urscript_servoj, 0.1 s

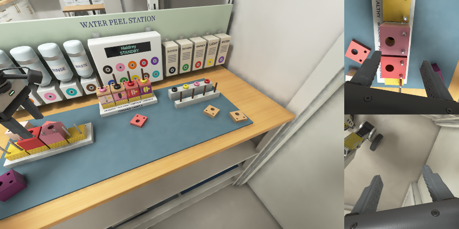R joints 128 91 -91 136 -63 115 1, 241 -331 254, 0 0 -100, 76 -65 0, 64. L joints 118 72 -119 103 98 -85 128, 412 378 139, 0 0 -100, -99 -17 0, 64. Torso joints 421. Base. Head -3 45. Camera 122 -5 446, 71 -4 -71, -6 -100 0
servoj([2.2253, 1.5803, -1.5954, 2.3672, -1.0976, 1.9997, 0.0246]) # right
rq_move(107) # right
servoj([2.0620, 1.2600, -2.0844, 1.8032, 1.7048, -1.4919, 2.2401]) # left
rq_move(107) # left
set_torso([0.421])
set_base([0.000, 0.000, 0.0000])
set_head([-0.0581, 0.7838])

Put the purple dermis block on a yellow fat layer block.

servoj([2.2253, 1.5810, -1.5952, 2.3670, -1.0980, 2.0000, 0.0237]) # right
servoj([2.0930, 1.4295, -2.0619, 1.9075, 1.6494, -1.5710, 1.8912]) # left
rq_move(103) # left
set_base([0.000, 0.000, -0.0004])
